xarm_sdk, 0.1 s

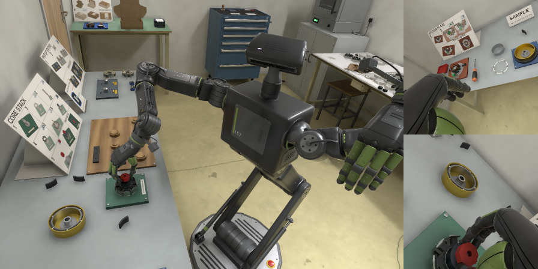R 500 -214 69, 0 1 -100, 97 -24 0, 26, tips 15 27 124, 24 67 125, 7 67 125, -10 43 56, -22 42 51. L 281 403 438, 0 0 -100, -100 0 0, 96, tips 15 12 123, 21 -106 124, 4 -106 125, -13 -107 122, -28 -104 102. Base. Camera 804 495 774, -57 -60 -56, -76 65 7
right.set_servo_cartesian([499.5, -214.0, 68.6, -179.9, -0.4, 76.2])
right.set_gripper_position(227)
right.move_thumb(15.2, 26.8, 124.0)
right.move_index(24.3, 67.4, 125.0)
right.move_middle(6.7, 67.4, 125.1)
right.move_ring(-9.9, 43.4, 55.7)
right.move_little(-21.8, 41.7, 50.7)
left.set_servo_cartesian([281.2, 403.4, 438.1, -180.0, 0.0, -90.0])
left.set_gripper_position(850)
left.move_thumb(15.0, 12.0, 123.1)
left.move_index(21.1, -105.6, 124.2)
left.move_middle(4.0, -106.2, 125.3)
left.move_ring(-12.6, -106.9, 121.5)
left.move_little(-28.2, -104.4, 102.2)
base.move(0.0, 0.0, 0.0)

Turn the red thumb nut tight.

right.set_servo_cartesian([500.5, -214.4, 69.0, -179.9, 0.2, 48.4])
right.set_gripper_position(92)
right.move_thumb(17.5, 44.8, 118.9)
right.move_index(22.8, 59.1, 122.9)
right.move_middle(6.4, 58.2, 122.0)
right.move_ring(-10.2, 42.8, 55.9)
right.move_little(-21.3, 41.3, 51.5)
left.set_servo_cartesian([281.4, 403.9, 437.8, -180.0, 0.0, -90.0])
base.move(0.0, 0.1, 0.0)
